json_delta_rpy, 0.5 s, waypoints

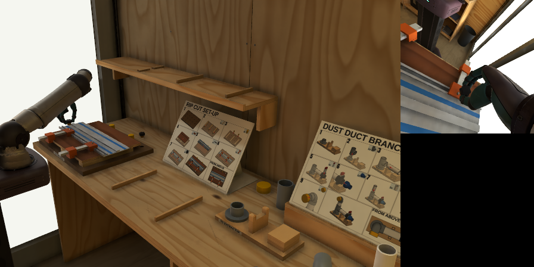R 438 389 127, 0 0 -100, -100 7 0, 24, tips 15 26 124, 24 65 125, 7 65 125, -10 43 56, -22 42 51. Base. Camera -327 -1466 811, 62 69 -37, 75 -67 -1

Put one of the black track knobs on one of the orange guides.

{"arm": {"position": {"x": 0.8, "y": -0.6, "z": -12.9}, "grip": 0.09, "thumb": {"thumb_x": 1.8, "thumb_y": 14.0, "thumb_z": -3.2}, "index": {"index_x": -1.4, "index_y": -7.7, "index_z": -2.1}, "middle": {"middle_x": -0.7, "middle_y": -5.8, "middle_z": -2.3}, "ring": {"ring_x": -0.2, "ring_y": 0.3, "ring_z": -0.3}, "little": {"little_x": 0.7, "little_y": -0.8, "little_z": 0.8}}}
